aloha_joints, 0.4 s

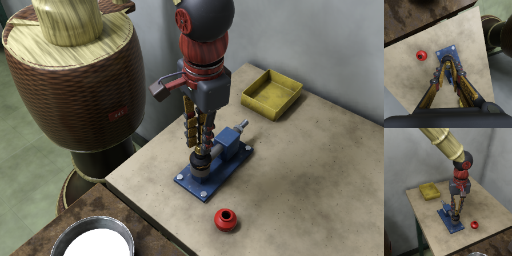R joints 1 9 31 97 1 43 -81, 557 -5 135, 0 1 -100, -98 18 0, 18. Torso joints 268. Camera 886 -322 665, -51 45 -73, 66 75 0
[0.016, 0.149, 0.535, 1.701, 0.012, 0.750, -1.418, 0.14, 0.268]

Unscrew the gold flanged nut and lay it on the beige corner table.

[0.016, 0.149, 0.535, 1.696, 0.008, 0.762, -2.353, 0.06, 0.269]
